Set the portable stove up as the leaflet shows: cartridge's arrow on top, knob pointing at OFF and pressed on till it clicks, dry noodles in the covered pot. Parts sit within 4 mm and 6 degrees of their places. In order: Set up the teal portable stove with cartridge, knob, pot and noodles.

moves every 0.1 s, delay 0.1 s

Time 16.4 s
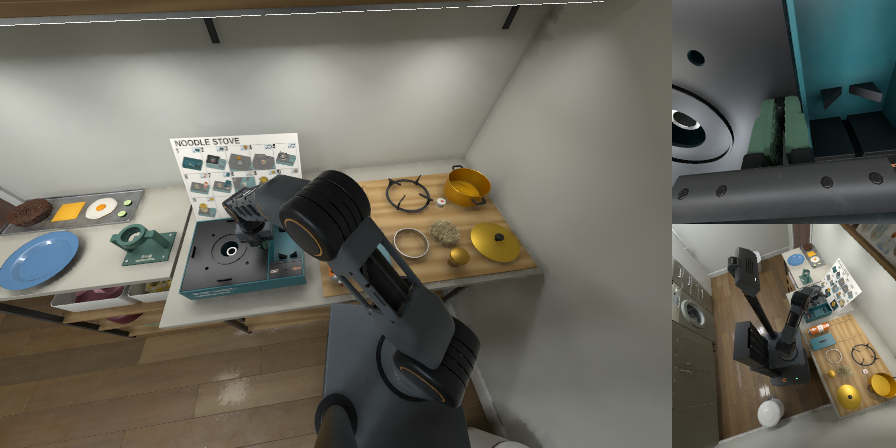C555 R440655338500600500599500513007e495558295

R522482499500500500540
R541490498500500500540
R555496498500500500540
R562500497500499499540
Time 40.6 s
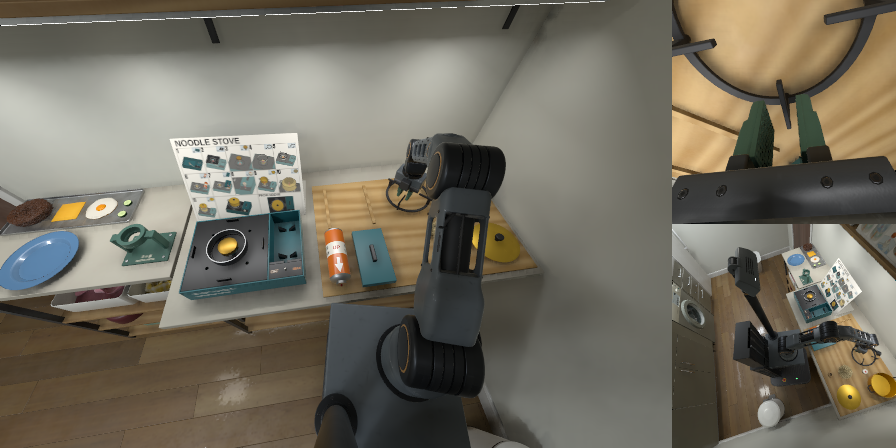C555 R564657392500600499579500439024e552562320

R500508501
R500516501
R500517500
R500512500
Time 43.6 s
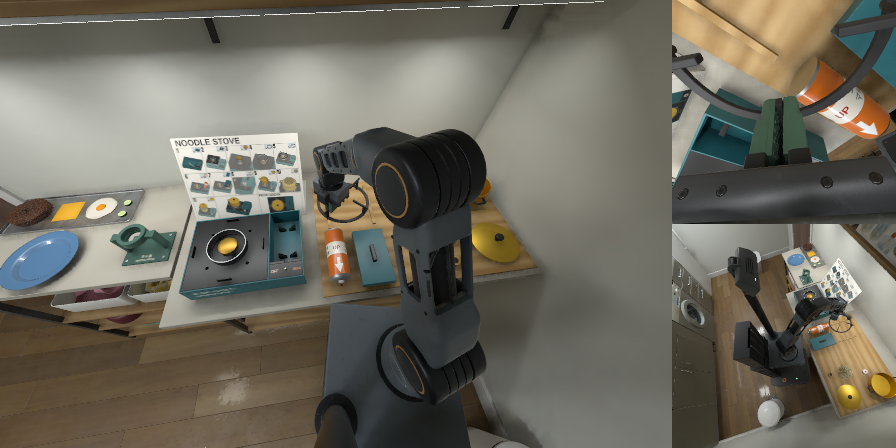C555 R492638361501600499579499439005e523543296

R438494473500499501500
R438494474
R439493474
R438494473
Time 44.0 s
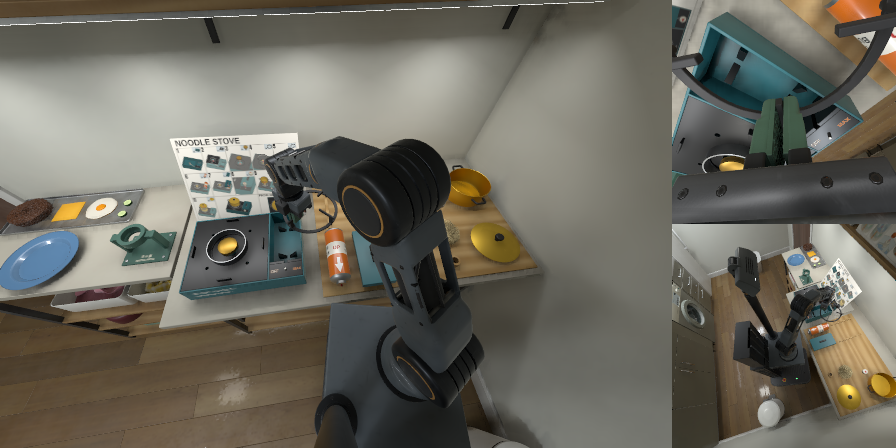C555 R465635349500600499580499439005e513544292

R439494473
R439495474
R439496474
R438499474
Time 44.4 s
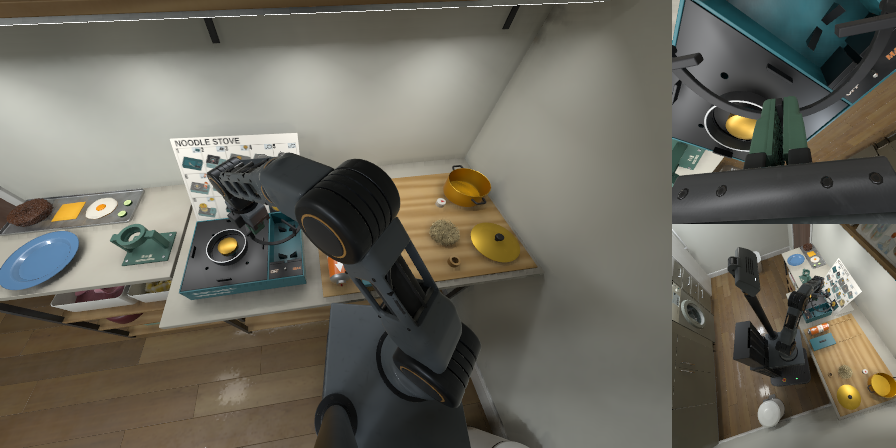C555 R438633337501600499580499439005e500550289

R439504474
R445515476
R453524479
R470528487
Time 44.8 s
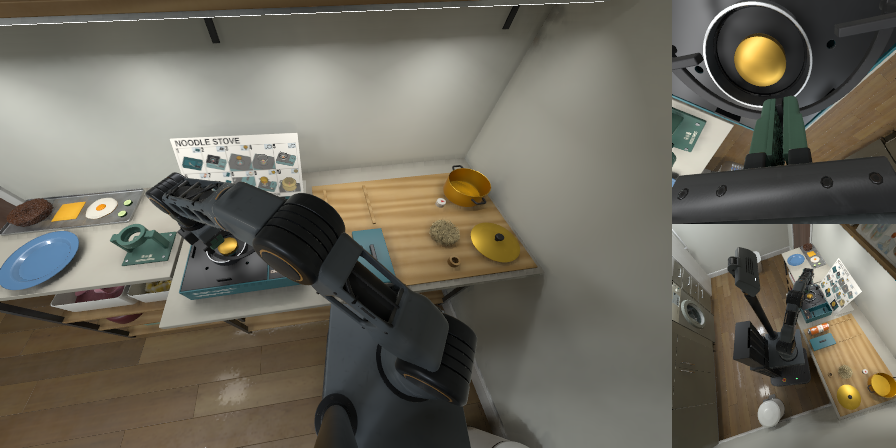C555 R412635325501600499580499440005e485564288

R487525496
R497514500
R500504501
R501500500
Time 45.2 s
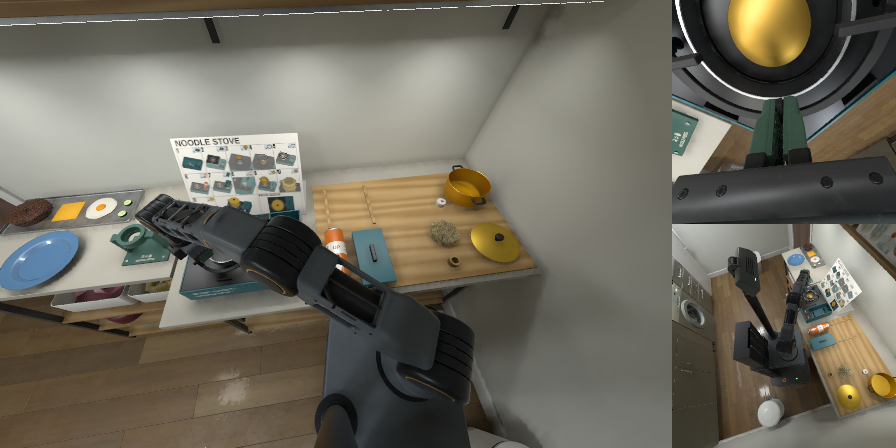C555 R404645322500600499580499440005e478574287

hold
hold
hold
R501499501501500499500
R501500501
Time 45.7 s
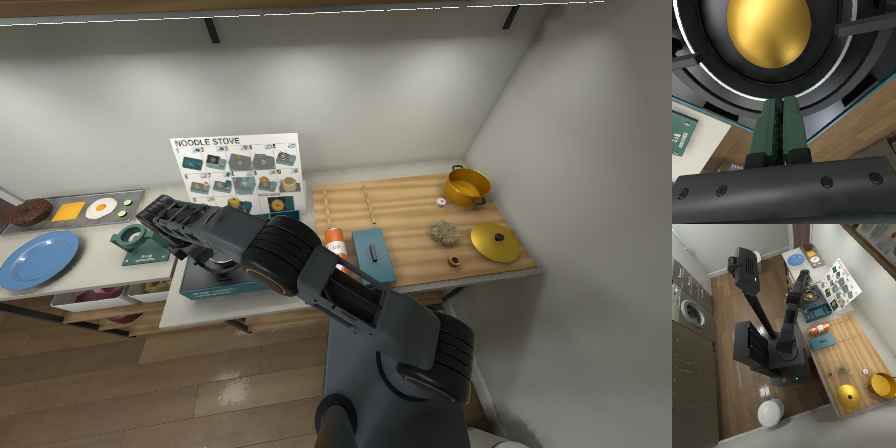C555 R404646322500600499580499440005e478574287

R501502500
R501504500
R501504501
R500504501
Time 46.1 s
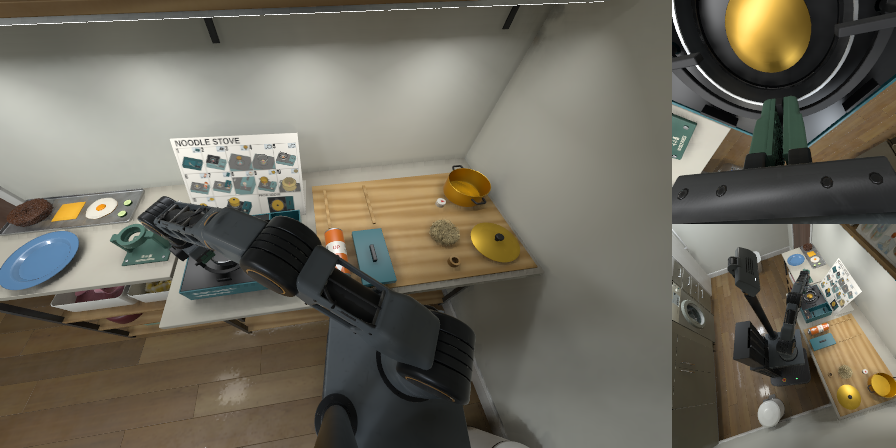C555 R404647322501600500580499440005e478574287

R500504500
R500503500
R500503500
R500502500
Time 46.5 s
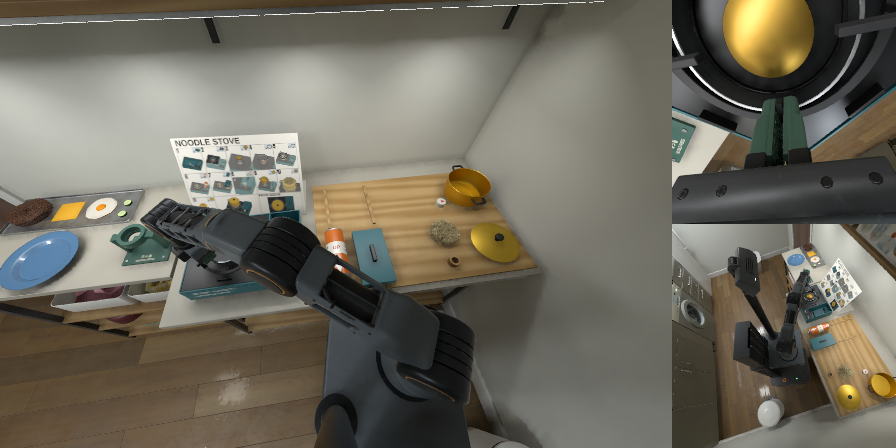C555 R404649322501600500580499440005e478575288

hold
hold
R501500500500500500511
hold
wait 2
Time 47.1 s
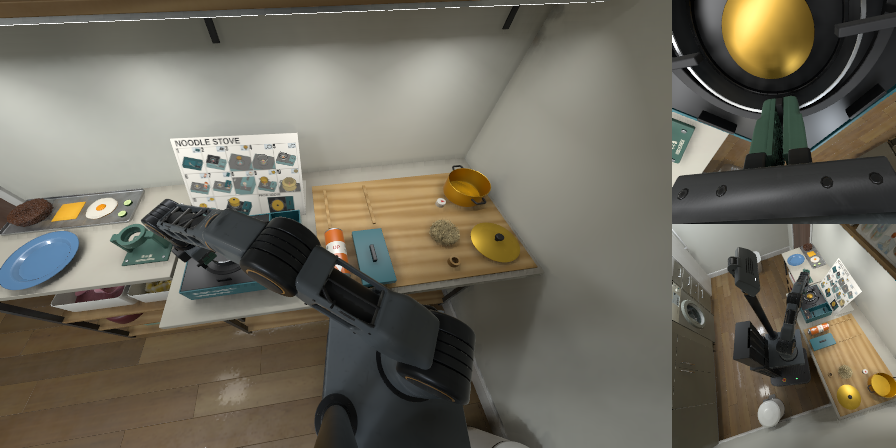C555 R404649322501600500580499440007e478575288

hold
hold
hold
R502489500
R506480501500499500540
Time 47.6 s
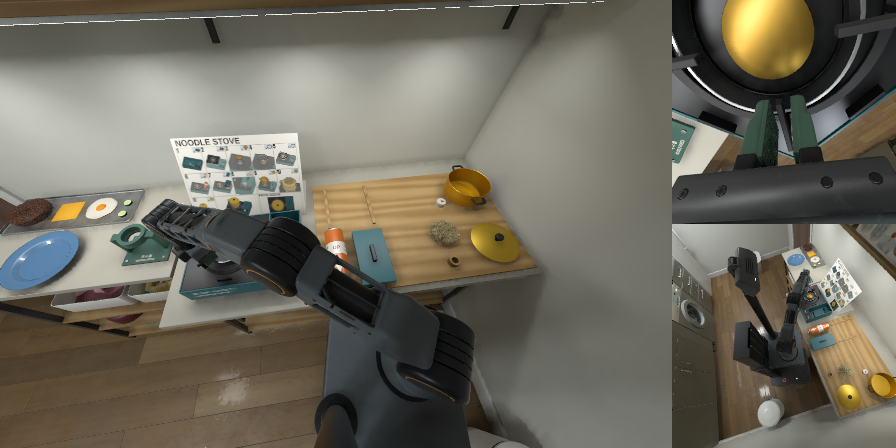C555 R404649322501600500580499440016e478575288

R522482503500496500540
R540489504500493500540
R553494504500489500540
R559497505500486500540
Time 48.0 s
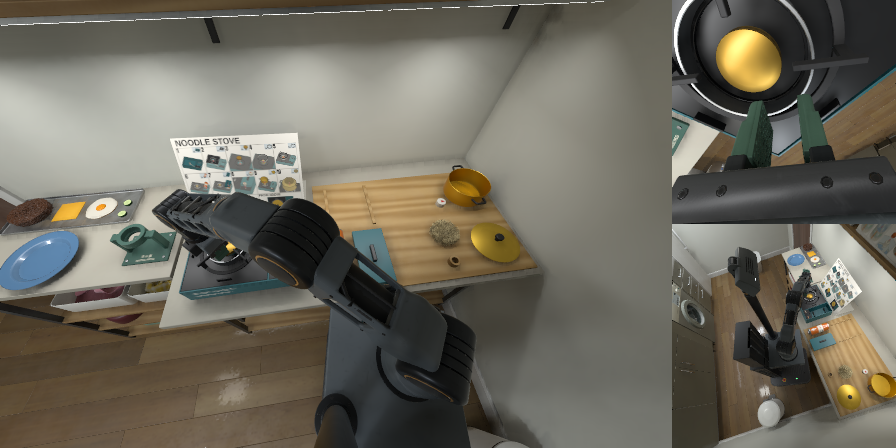C555 R417642324500600500584500446031e485563287

R560499506500485499540
R562500505500484499536
R561503505500484500500
R561505506500484500500
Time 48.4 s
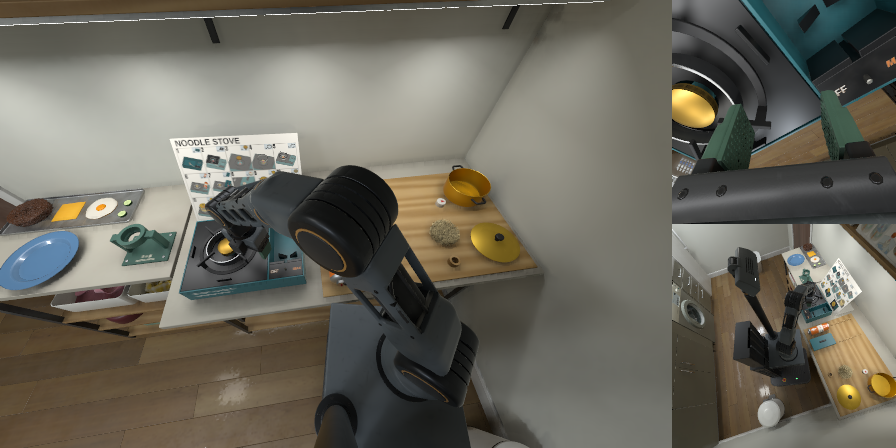C555 R444642326500600500595500468067e501548285

R561508506500485499500
R560511505500485499500
R559512505500484499500
R559513506500484499500
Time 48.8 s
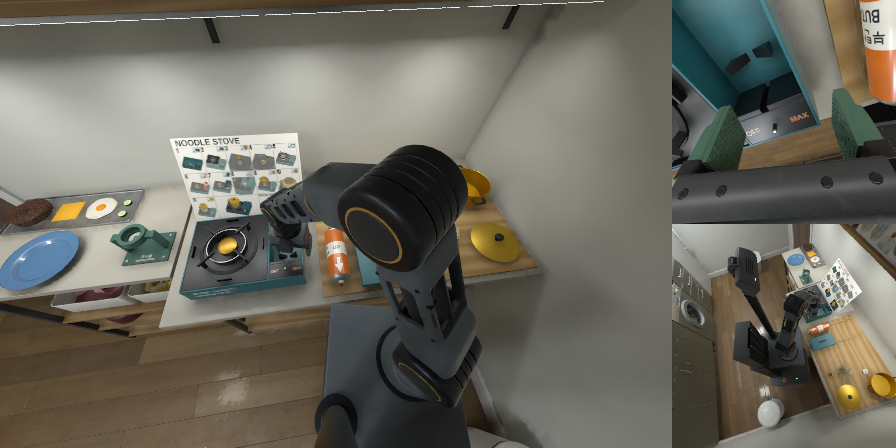C555 R471646328500600500600500491080e515540283

R557513506499486499500
R552511505500488499500
R540509504500492500500
R527506503
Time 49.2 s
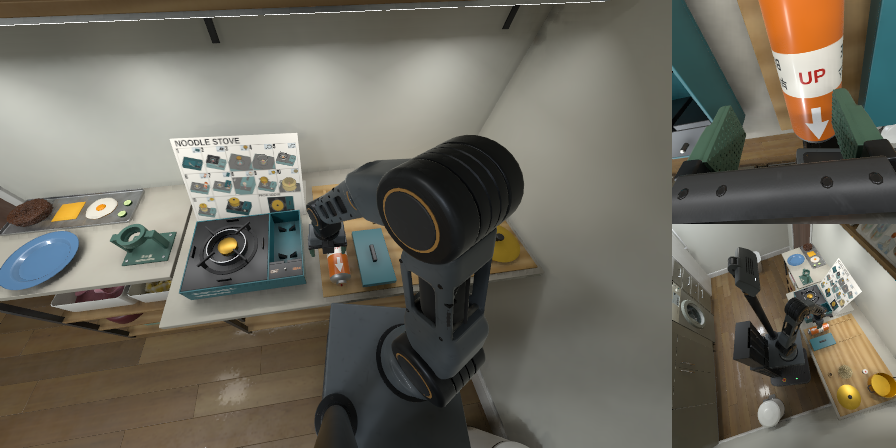C555 R495651330500600500599500511080e524537284

R514503502500499499500
R504501501
hold
hold
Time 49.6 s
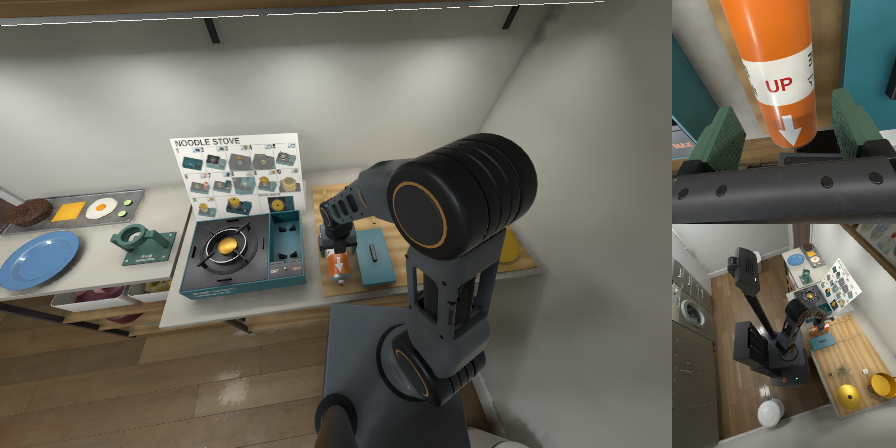C555 R500652331500600500599500513080e527536284

R500509500
R500518500
R500523500
R500524500
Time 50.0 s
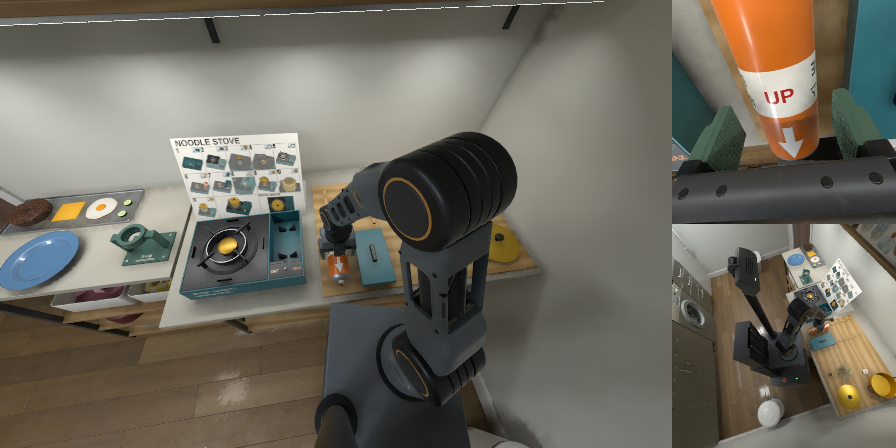C555 R500658331500600499599500513080e525538287

R500520500
R499514500
R500507500
hold
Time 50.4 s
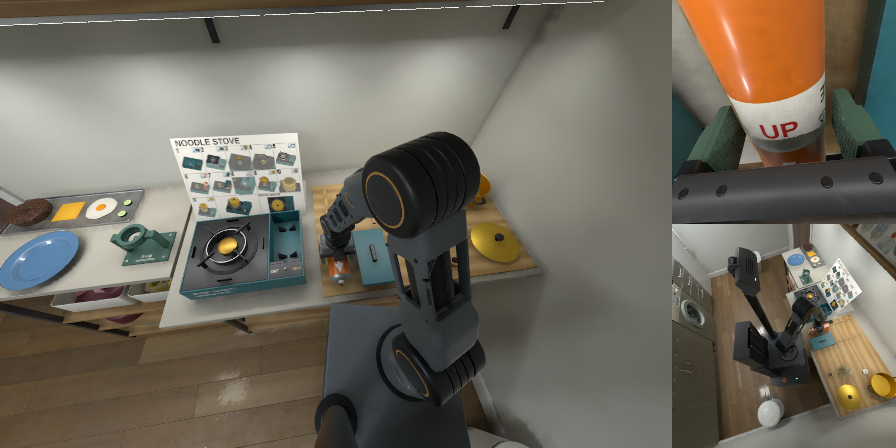C555 R500666331500600499599500513080e521542293

hold
R500499500500500500460
R500500500500500500460
R500500500500500500460
hold
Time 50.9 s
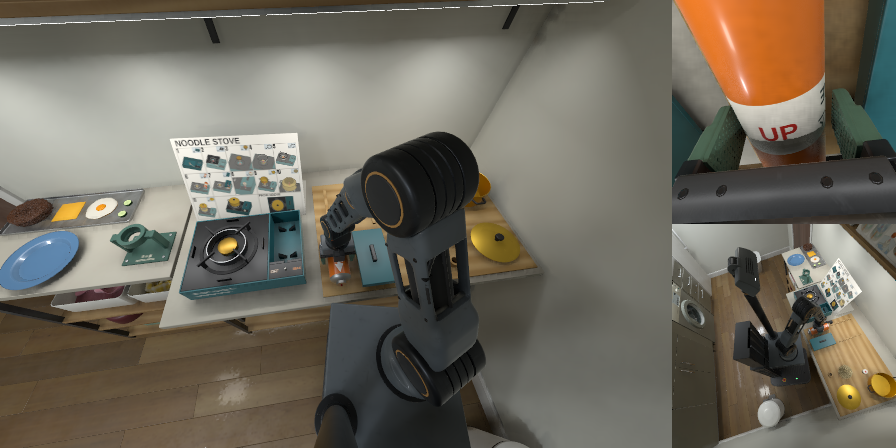C555 R500666331500600500599500513075e521542294

R500500500500500500460
R500500500500500500490
R500500500500500500490
R500500500500500500490
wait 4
R499490501
R495479502
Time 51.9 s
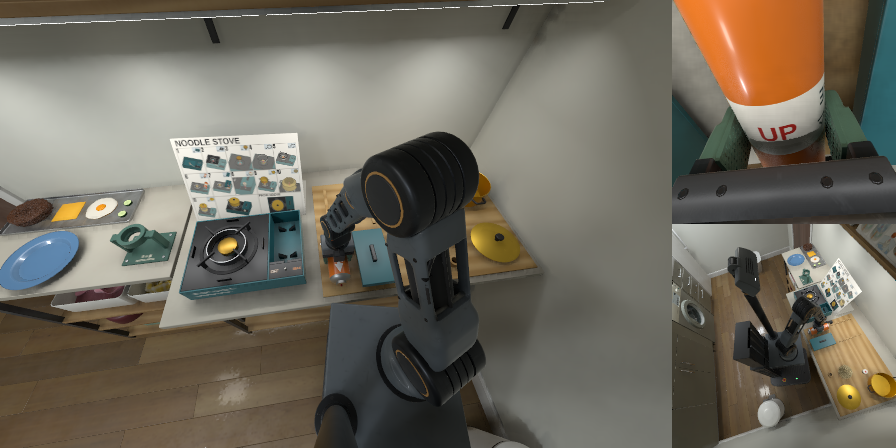C555 R500666331500600500599500513065e521542294

R482472506
R469469512
R460468516
R455470517
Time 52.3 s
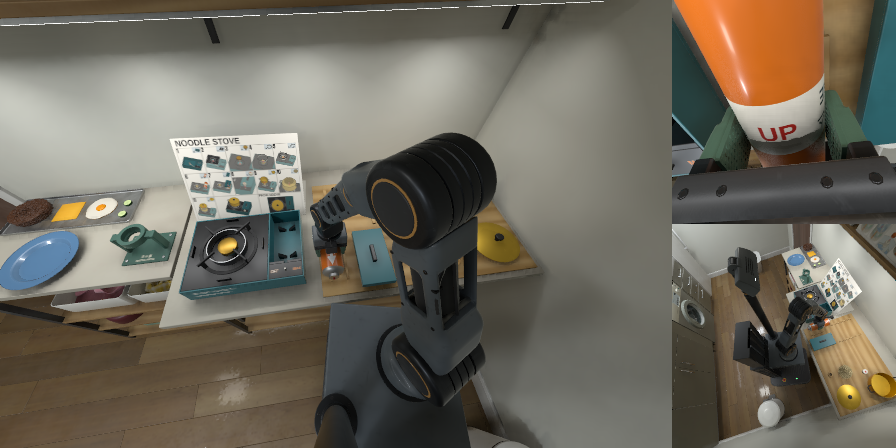C555 R492655334501600499599499513065e522539288

R452475518
R450480519500499500500
R451489518
R455499517
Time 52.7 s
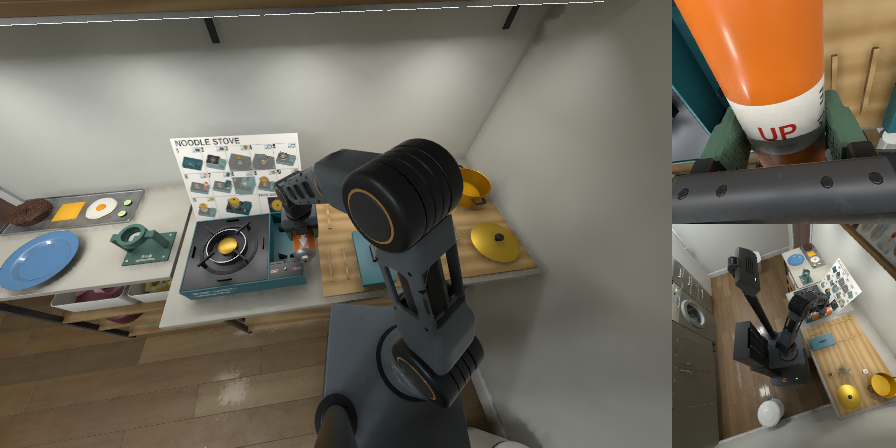C555 R471643342501600499599499513065e515542290

R469509512
R483513506
R494508503
hold
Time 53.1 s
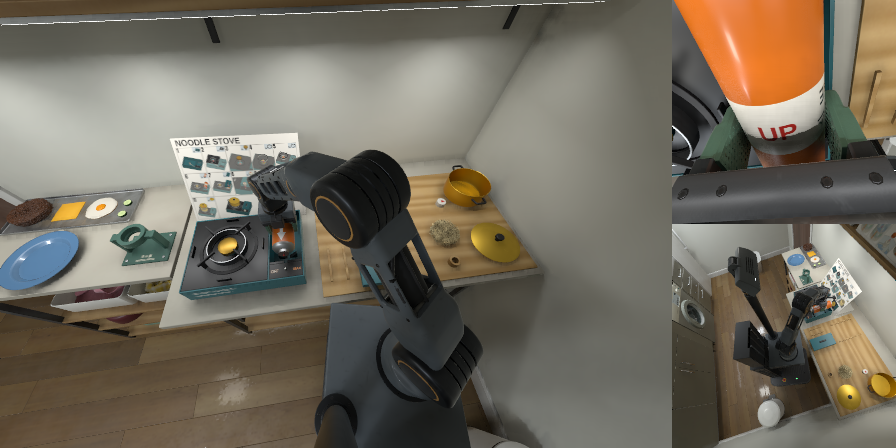C555 R457646347501600499599499514065e506550295

hold
hold
hold
R501507500501500501500
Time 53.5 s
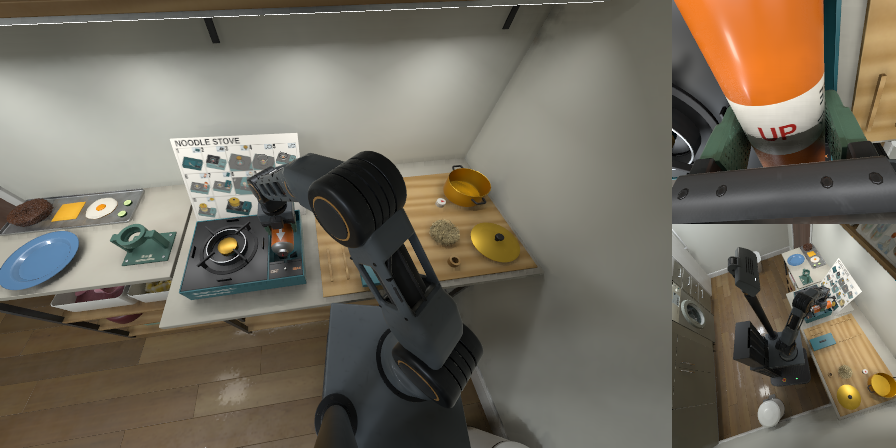C555 R456647347501600499599499514065e505551296

R501516501
R500520501
R500520500
R500518499
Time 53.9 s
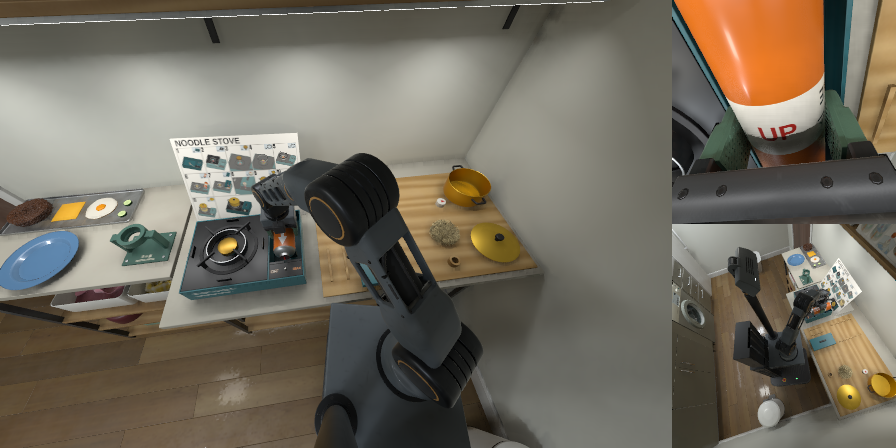C555 R456654347500600500599500514065e504553297

R500515500
R500512500
R500508500
R501503500
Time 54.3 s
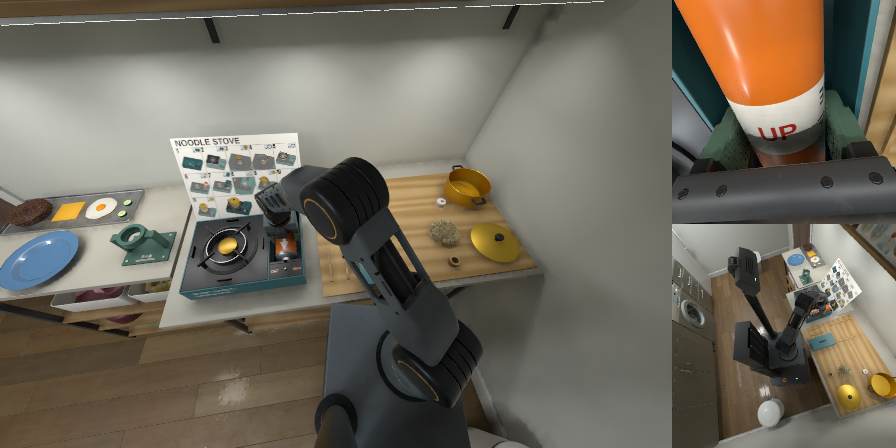C555 R456661347500600500599500514065e502556300

hold
R500500500
hold
R500501500500500500510
R500500500500500500506
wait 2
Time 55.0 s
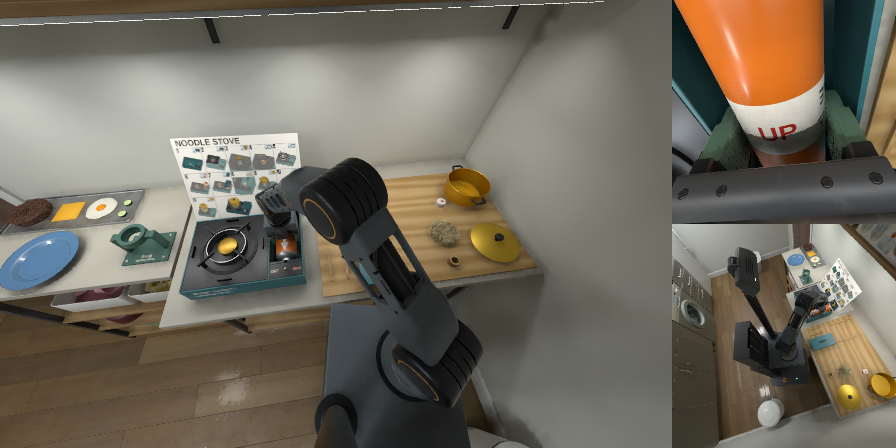C555 R456662347500600500599500514065e501557300

hold
hold
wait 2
R500488500
R500476500
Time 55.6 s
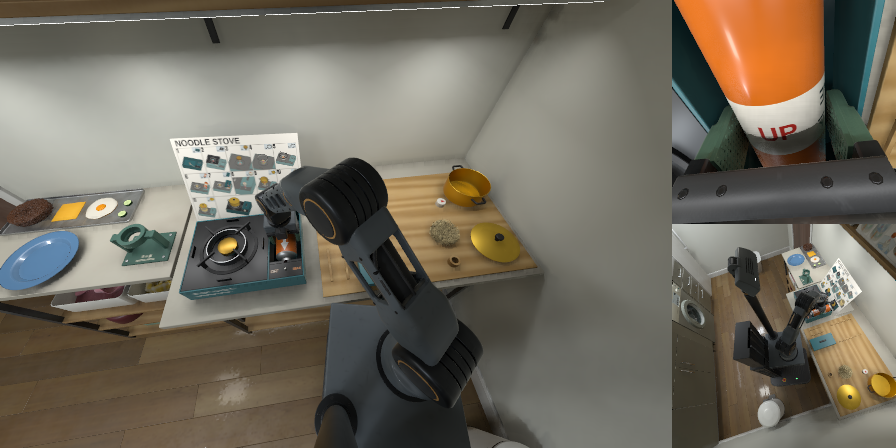C555 R456662347500600500599500514071e501557300

R501470500
R504470500500500500461
R522477496
R544487492
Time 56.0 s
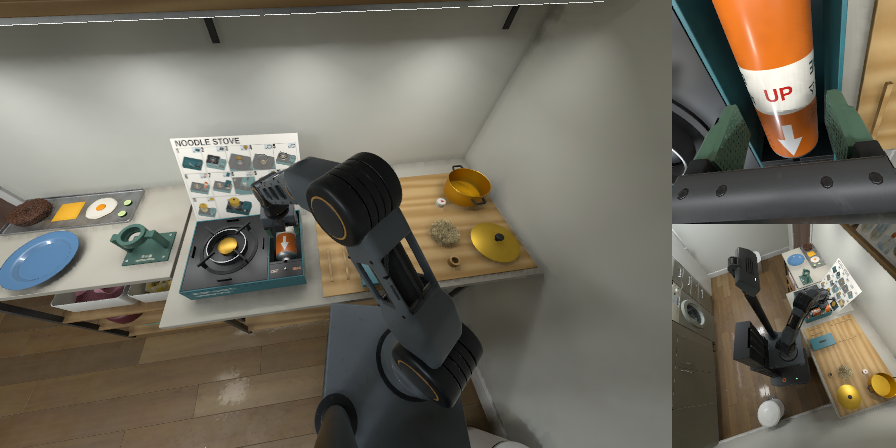C555 R457650347500600500599500514071e505551296

R557496490
R562504488
R564510488
R565512488
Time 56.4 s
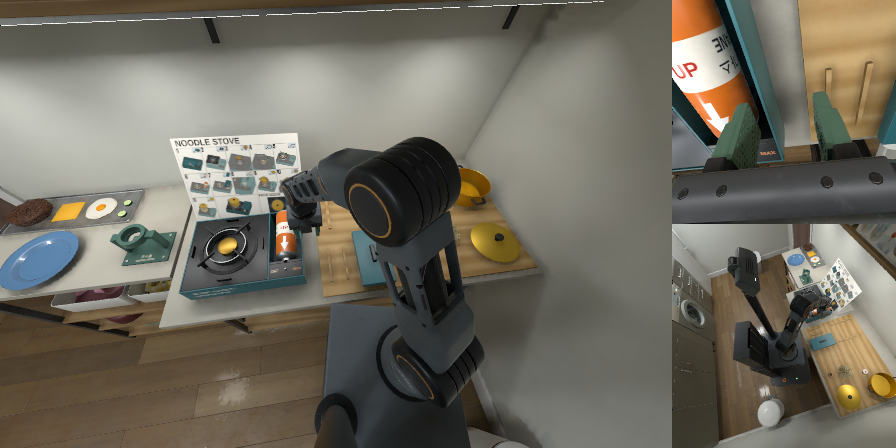C555 R480647343499600500599501514046e518542291

R564513488
R564514488
R561513488
R557512489
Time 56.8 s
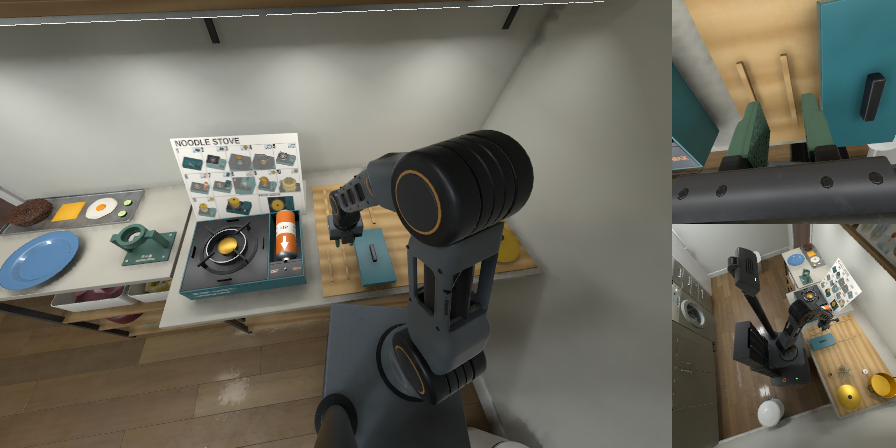C555 R508653338499600500599501514032e530537288

R545510492
R531507494
R516503497
R505501500500500499500
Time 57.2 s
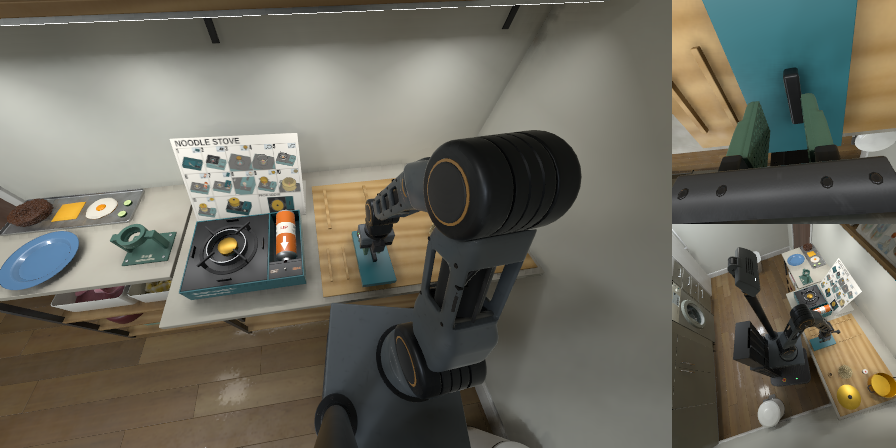C555 R528657334499600500599501514032e537536287

hold
hold
R500509500
R500517500500501500500
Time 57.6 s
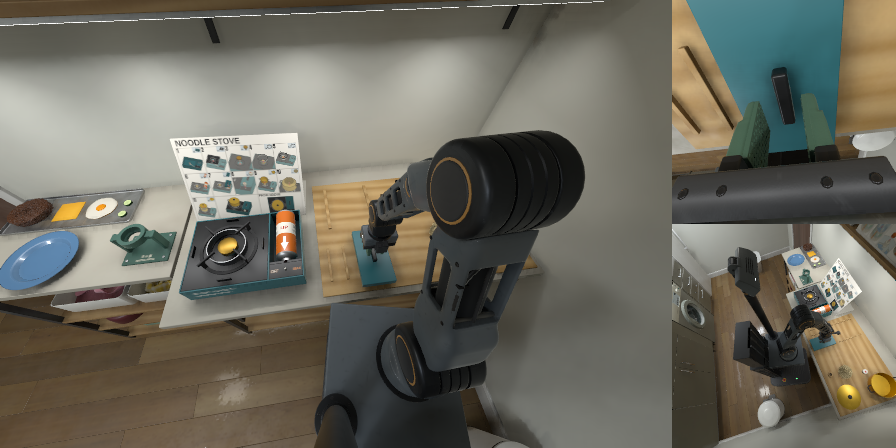C555 R530657334500600500599500514032e537536288

R501517500
R501513500
R500507500
hold
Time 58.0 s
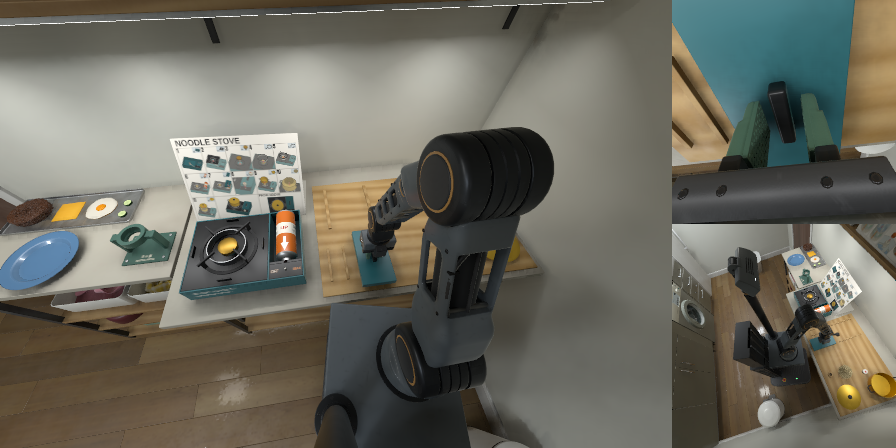C555 R530664334500600500599500513032e536539294

hold
R500500500500500500468
R500500500
hold
hold
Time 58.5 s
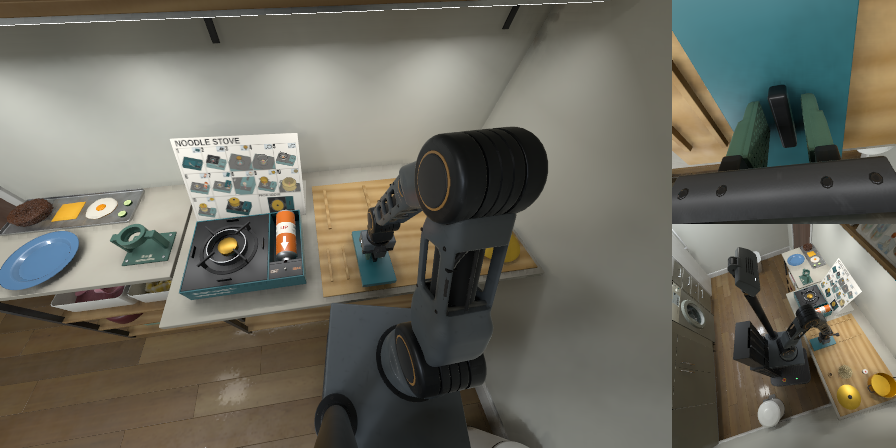C555 R530665334500600500599500513032e536539294

hold
hold
hold
hold
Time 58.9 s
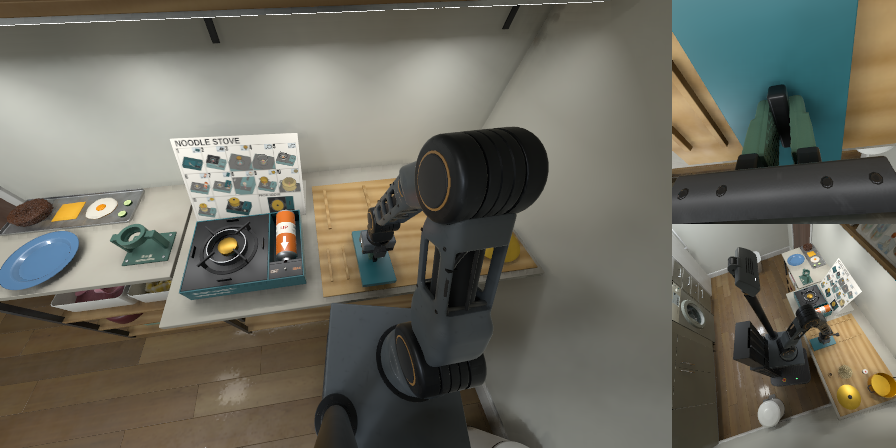C555 R530665334500600500599500513013e536539294

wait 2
R497488501
R491476502
R475469504
R459468508
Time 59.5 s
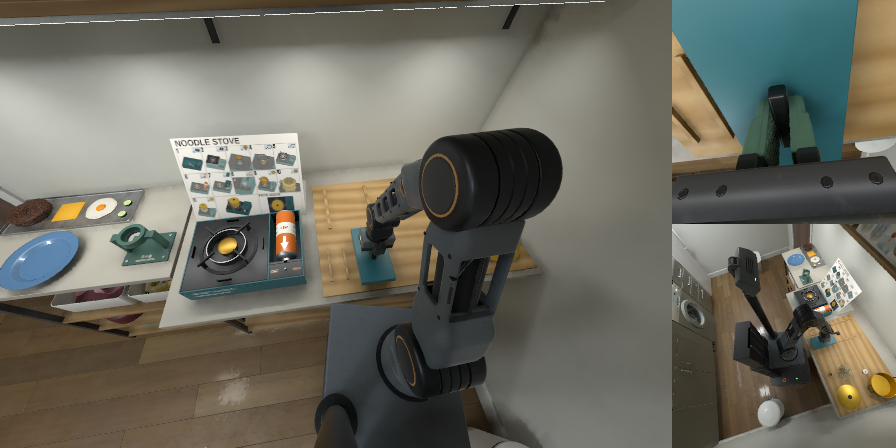C555 R528659334500600500599500513013e536537290

R449470510
R445474510
R442475510
R441476510
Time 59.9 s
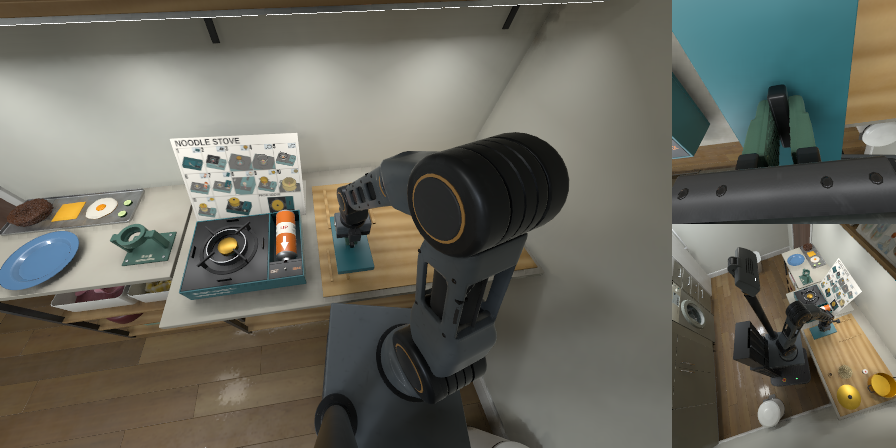C555 R507646338500600500599500513013e531535284

R442478511
R441480512500499500500
R439488511
R439497511
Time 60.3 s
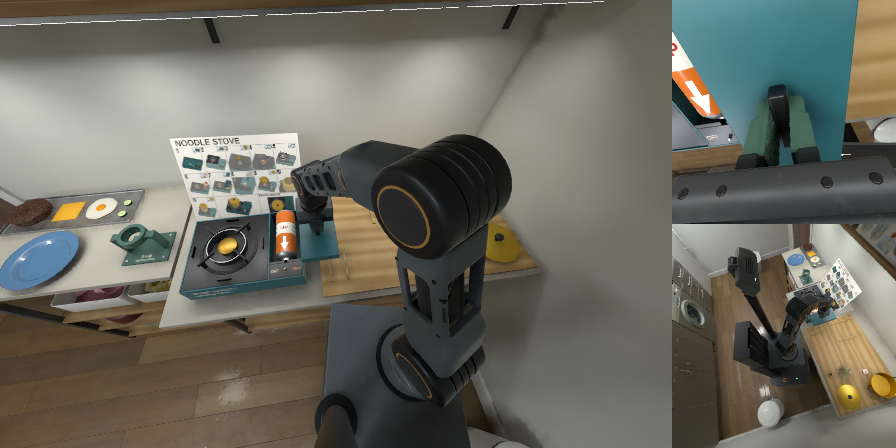C555 R481636343501600500599499513013e522538286

R448510510
R459520508
R477524504
R493523501
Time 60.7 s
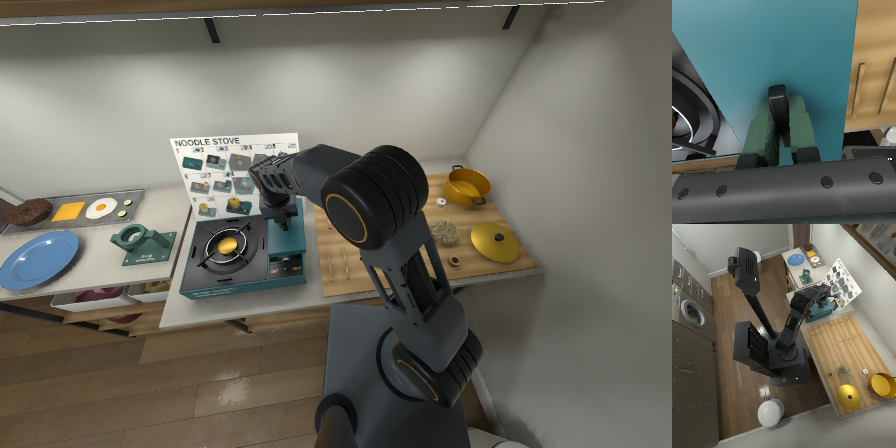C555 R458640347501600500599499513013e508547293

R500514500
R501505500
hold
hold
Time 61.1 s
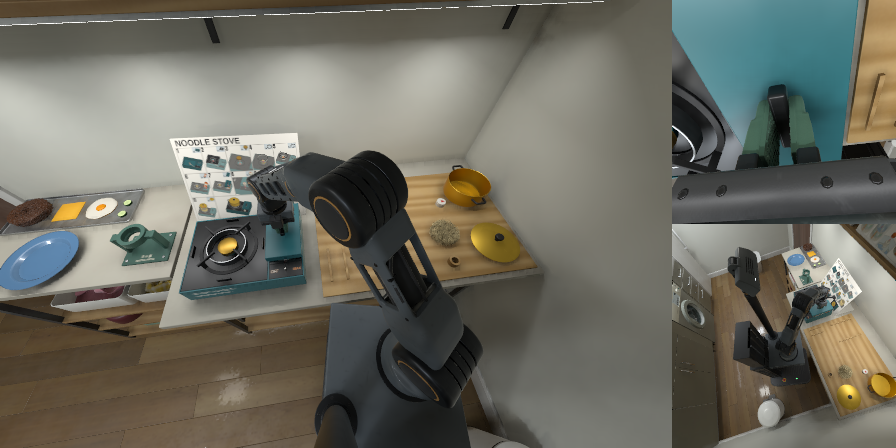C555 R456646347501600500599499514013e506550295

hold
hold
R500501500
R500502500
R500503500
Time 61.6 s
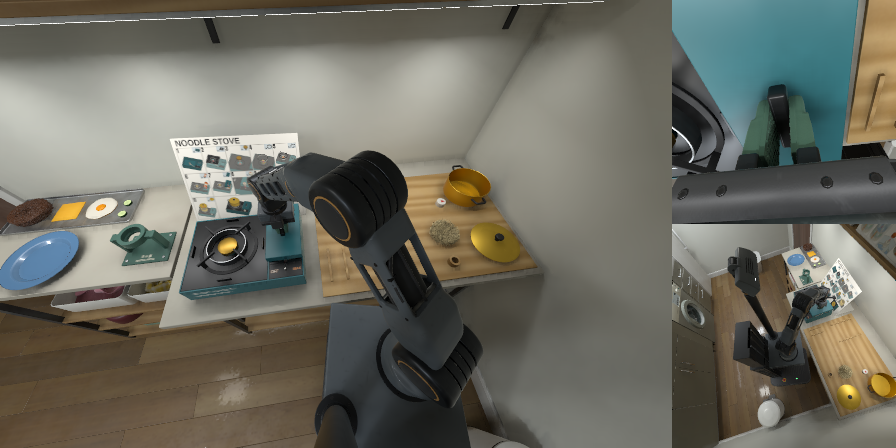C555 R456647347501600500599499514013e506550296

R500504500
R500505500
R500504500
R501503500
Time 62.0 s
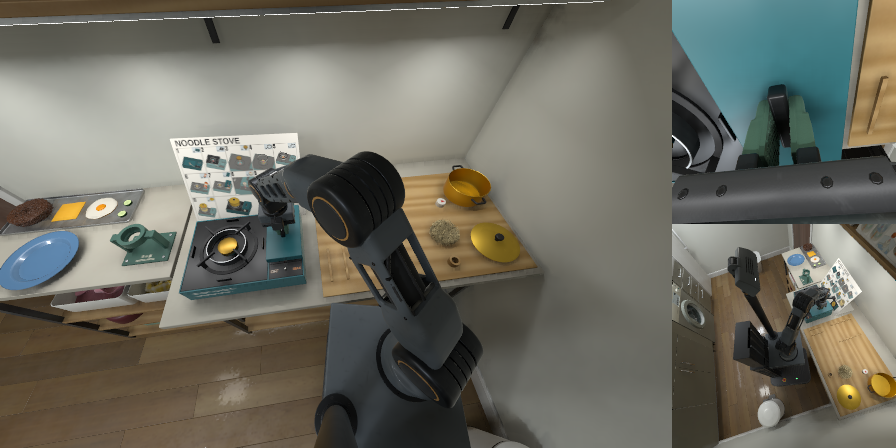C555 R456649347501600500599499514013e505551296

R501503500
hold
R500501500
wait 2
R500501500500500500513
R500500500
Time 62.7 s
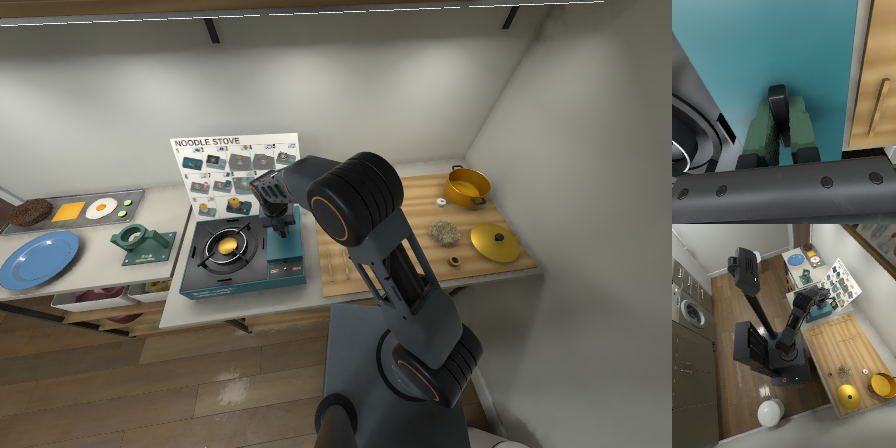C555 R456650347500600500599500514013e505552297

hold
hold
hold
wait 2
R501489500
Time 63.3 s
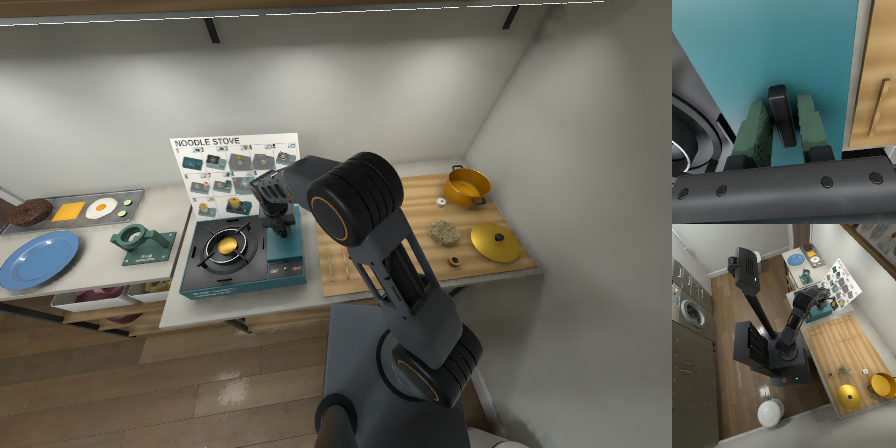C555 R456650347500600500599500514026e505552297

R504478502500500500526
R519477506500502500500
R535484511500504500500
R549494516500508500500
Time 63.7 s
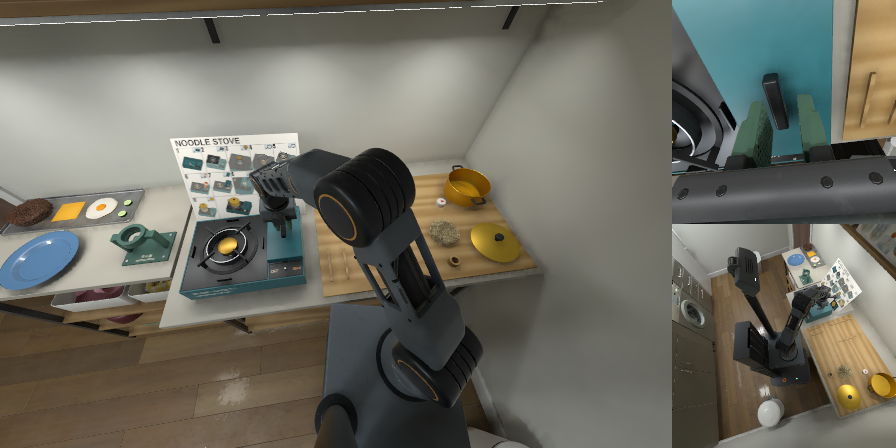C555 R460643349500600500599500512026e509548295

R558503518500512500500
R560509519500513500500
R561510519500513499500
R560510519500513499500
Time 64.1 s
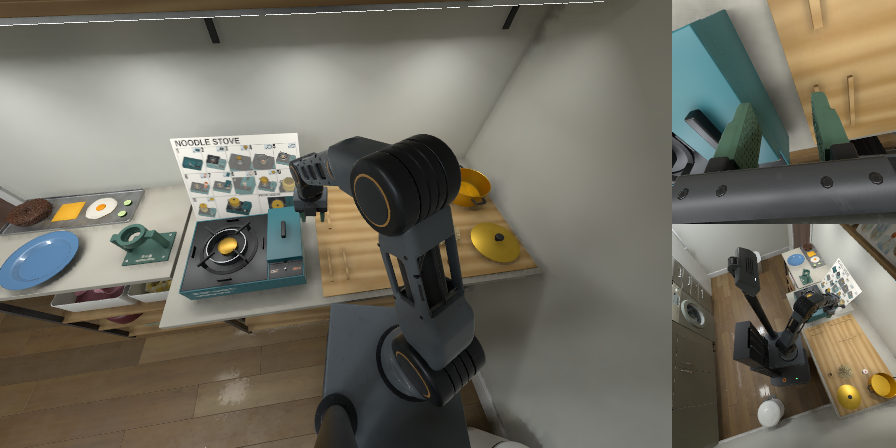C555 R484643356500600500600500496052e520544296

R560511519500513500500
R561512519500513500500
R560511519500513499500
R559511519500513499500
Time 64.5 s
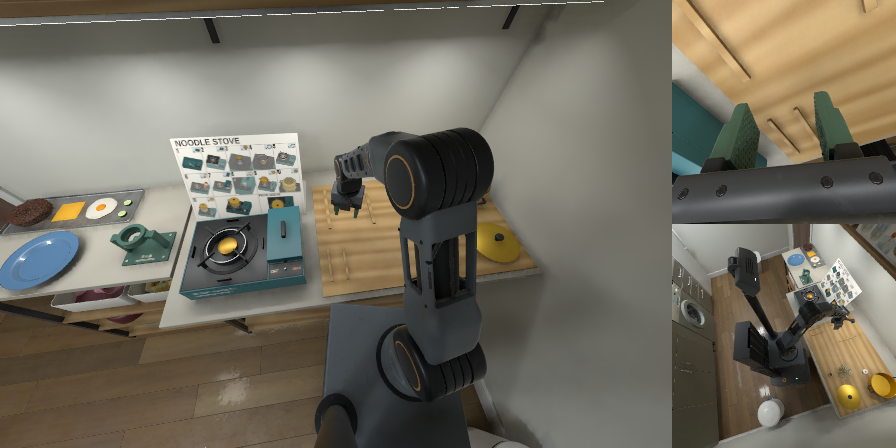C555 R511647365499600499597500476052e530544301

R560511519500513499500
R561511520500513499500
R560510520501513500500
R560510519501513500500
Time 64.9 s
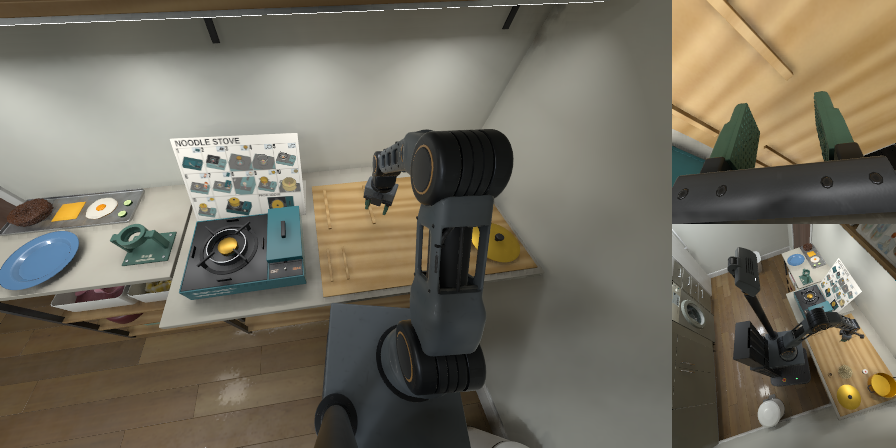C555 R538652373500600499590500457052e540548308

R561511519500513499500
R561511520500513499500
R560511520500514499500
R560511520500514499500
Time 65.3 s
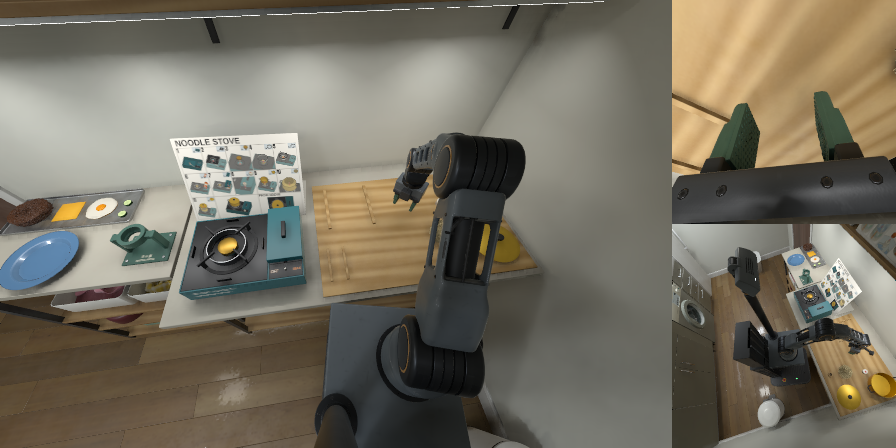C555 R565657381500600499580500440052e553556314

R560511520500513500500
R559511520501511500500
R554510518501508499500
R542508514500505499500
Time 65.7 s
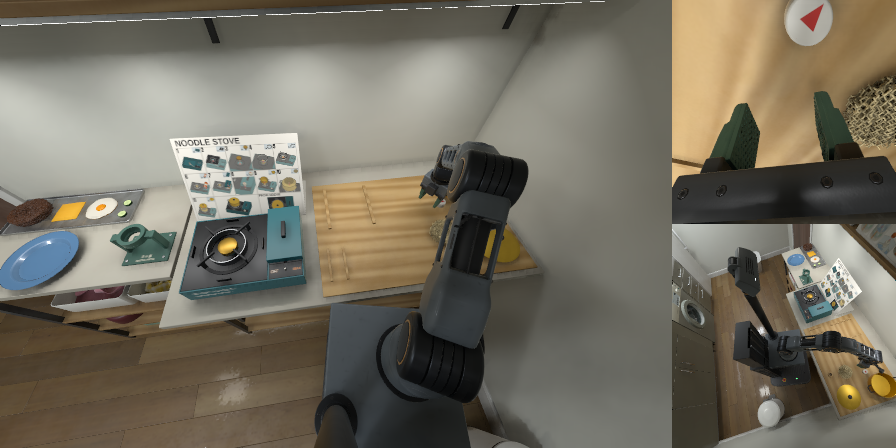C555 R591661390499600499567500426052e566569321

R527506509
R514503505
hold
hold
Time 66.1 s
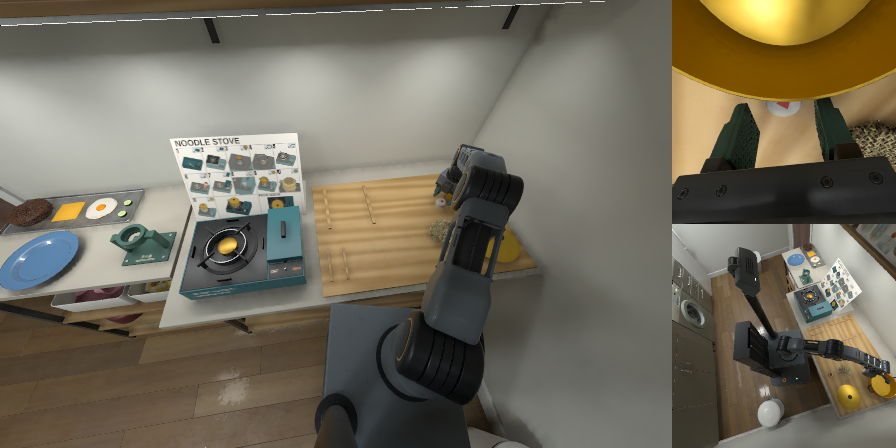C555 R605664394500600499563500423052e572579324

hold
hold
R499509500
R499518500500499500500
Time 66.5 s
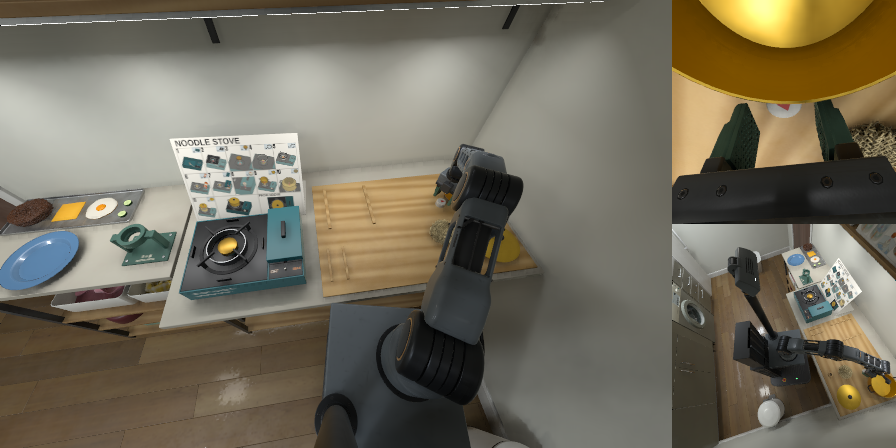C555 R605664394500600499563500423052e573579324

R499520500
R500514500
R500508500
hold
